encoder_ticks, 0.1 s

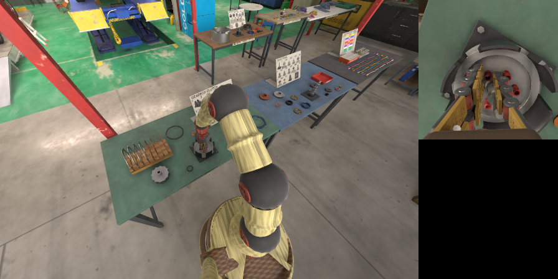R joints -7 23 34 91 -1 32 -131, 584 65 63, 0 -1 -100, 66 75 -1, 15. Torso joints 306. Base. Camera 50 173 928, 57 -16 -81, -27 -96 0
1971,2310,2430,3084,2040,2415,558,15,306,0,0,2048

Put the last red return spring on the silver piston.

1971,2289,2420,3092,2040,2438,557,15,306,0,0,2048
